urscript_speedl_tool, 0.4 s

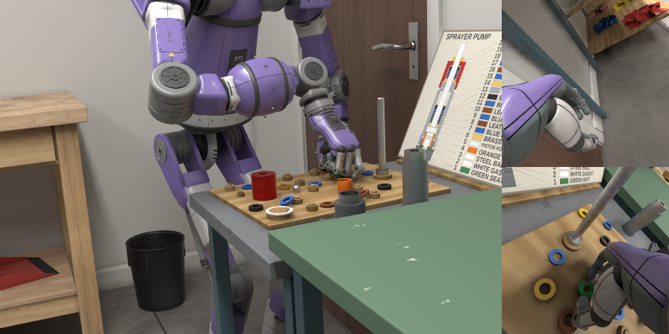R 160 341 1331, -12 98 12, 60 17 -78, 19, tips 17 23 106, 17 71 108, 6 44 74, -10 40 66. L 271 687 1701, 0 100 0, -61 0 79, 34, tips 15 -22 124, 21 -72 125, 4 -71 126, -12 -72 122. Base. Camera 1121, -2 22 97, 100 7 0

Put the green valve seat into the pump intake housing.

speedl(in_tool([0.001, -0.002, -0.002, 0.00, 0.04, -0.01]), a=5) # right
rq_move(222) # right
set_thumb([0.000, 0.003, 0.000]) # right
set_index([0.002, -0.013, 0.000]) # right
set_middle([0.000, 0.000, 0.000]) # right
set_ring([0.000, 0.000, 0.000]) # right
speedl(in_tool([0.000, 0.000, 0.000, 0.00, 0.00, 0.00]), a=5) # left
rq_move(164) # left
set_thumb([0.000, 0.000, 0.000]) # left
set_index([0.000, 0.000, 0.000]) # left
set_middle([0.000, 0.000, 0.000]) # left
set_ring([0.000, 0.000, 0.000]) # left
set_base([0.000, 0.000, 0.000])
